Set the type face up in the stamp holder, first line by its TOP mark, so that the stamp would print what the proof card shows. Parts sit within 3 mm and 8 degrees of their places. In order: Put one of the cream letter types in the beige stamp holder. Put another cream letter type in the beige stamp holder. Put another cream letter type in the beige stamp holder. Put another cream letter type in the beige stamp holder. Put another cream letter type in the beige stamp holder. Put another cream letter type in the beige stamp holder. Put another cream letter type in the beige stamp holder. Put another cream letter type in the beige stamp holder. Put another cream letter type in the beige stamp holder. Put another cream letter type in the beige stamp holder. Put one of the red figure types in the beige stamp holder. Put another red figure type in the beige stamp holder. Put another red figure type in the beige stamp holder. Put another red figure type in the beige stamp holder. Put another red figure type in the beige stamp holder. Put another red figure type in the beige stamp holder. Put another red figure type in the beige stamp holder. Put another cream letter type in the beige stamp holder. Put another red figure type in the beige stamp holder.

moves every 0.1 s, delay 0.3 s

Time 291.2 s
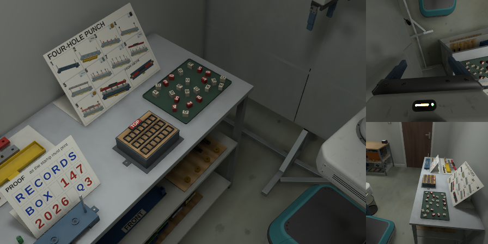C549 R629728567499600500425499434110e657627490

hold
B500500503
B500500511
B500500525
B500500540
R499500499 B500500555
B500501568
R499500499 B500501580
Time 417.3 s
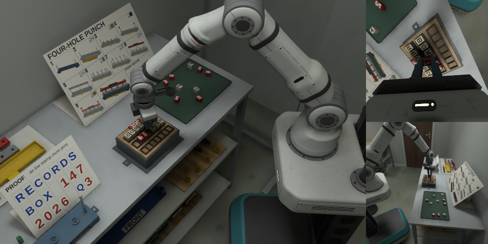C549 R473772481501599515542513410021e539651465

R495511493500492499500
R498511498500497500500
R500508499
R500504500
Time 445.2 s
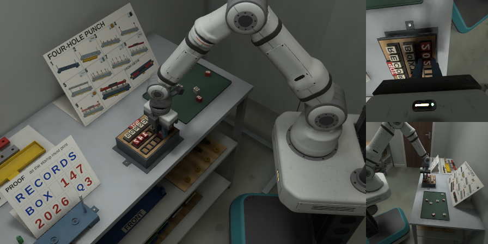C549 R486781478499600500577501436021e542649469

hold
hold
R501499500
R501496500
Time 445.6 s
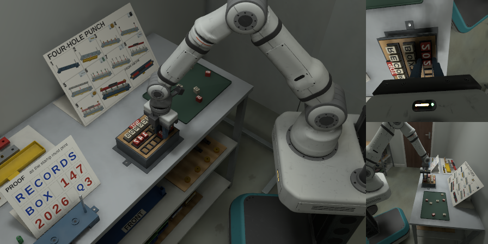C549 R486781479499600500577501436030e542649469

R500491500
R501487502
R503486506500499499500
R508490516500497499500
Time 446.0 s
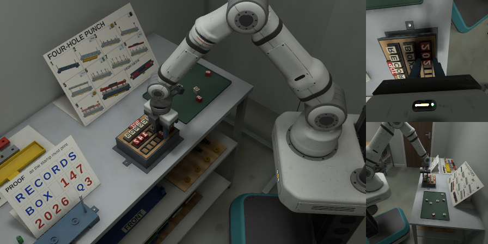C549 R486780478499600500577501436030e542648469

R513496528500496500500
R520499542500494500500
R525500553500492500500
R528500559500491500500
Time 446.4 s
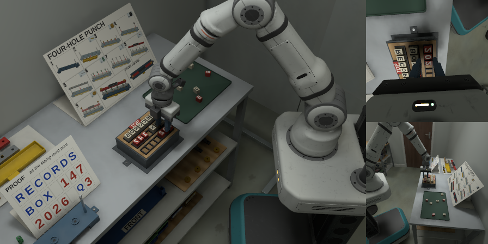C549 R489775483500600500579500438030e546645470

R529500561500491500500
R530501561501491499500
R530503561501491499500
R529507561501490499500
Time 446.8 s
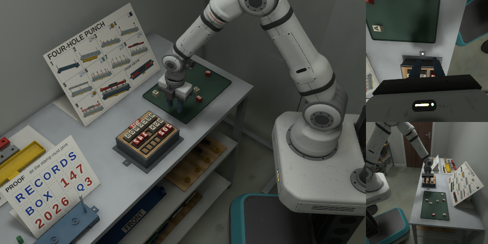C549 R499775506499600499585500448030e551644482

R529511561501490500500
R530514561500491500500
R530516561500491499500
R529517559501491499500
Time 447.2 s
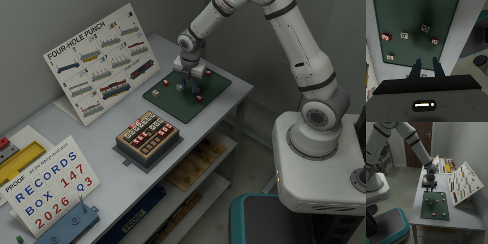C549 R512777533500600500592500461030e557645496

R526517556501492500500
R521515546501493500500
R516513533501495500500
R509508519501497500500
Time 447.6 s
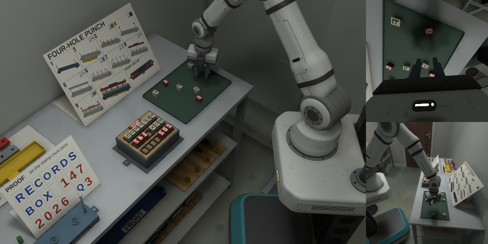C549 R525784559500600499596500474030e561652512

R504504508
R501501502
hold
hold
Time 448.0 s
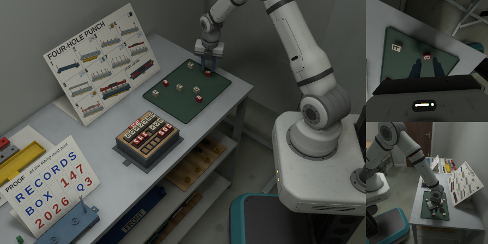C549 R531788571499600500598501480030e564659522

R500500500
hold
R500503500
R500506500500499500500
R500510500
R500512500
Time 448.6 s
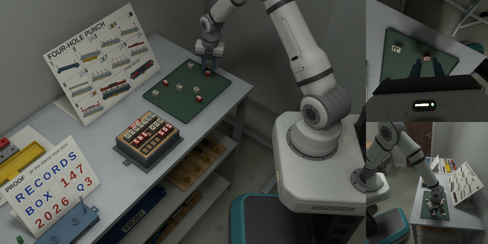C549 R531789571500600500598500480030e564659522

R500511500
R500507500
R500503500
hold
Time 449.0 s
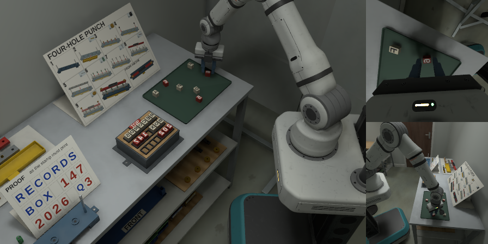C549 R531793571500600500598500481030e563662524

R500500500500500500470
hold
hold
hold
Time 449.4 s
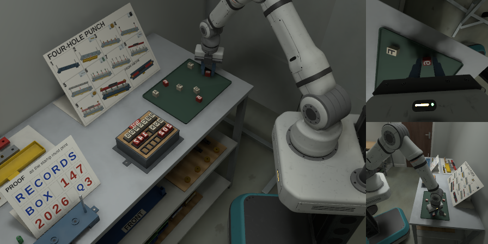C549 R531795571500600500598500481030e563663525

hold
hold
hold
hold
